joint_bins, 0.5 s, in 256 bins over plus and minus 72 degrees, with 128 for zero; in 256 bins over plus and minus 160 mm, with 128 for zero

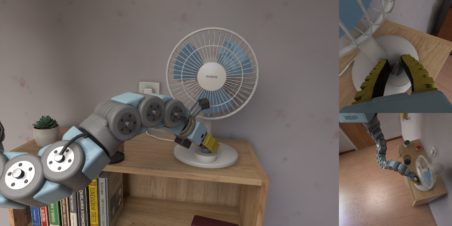R joints 34 8 24 28 57 -24 1, 650 -396 1004, 77 -23 -59, -28 -96 1, 26. Torso joints 513. Base. Camera -16 -677 1276, 82 53 -24, 55 -84 3

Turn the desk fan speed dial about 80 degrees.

126 128 129 129 122 128 137 131 128 128 128 128
